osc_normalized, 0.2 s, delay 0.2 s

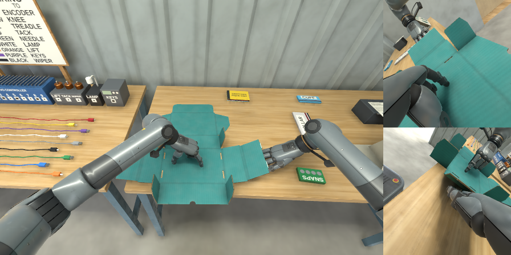R 506 -334 4, 0 -4 -100, 8 100 -4, 28, tips 58 103 74, 33 143 97, 6 152 102, -22 144 97. L 529 12 16, 1 -2 -100, 2 100 -2, 64, tips 17 10 122, 28 -99 125, 6 -44 75, -13 -40 67. Base. Head 0 46. Camera 128 -1 627, 70 0 -72, 0 -100 0

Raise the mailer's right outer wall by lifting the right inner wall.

[-0.004, 0.123, 0.094, 0.049, 0.000, -0.003, 0.40, 0.000, 0.000, 0.000, 0.000, 0.000, 0.000, 0.000, 0.006, -0.007, 0.000, 0.000, 0.000, 0.000, 0.000, 0.000, 0.000, 0.000, 0.000, -0.03, 0.000, 0.000, 0.000, 0.000, 0.000, 0.000, 0.000, 0.000, 0.000, 0.000, 0.000, 0.000, 0.000, 0.000, 0.000, 0.000, 0.000]
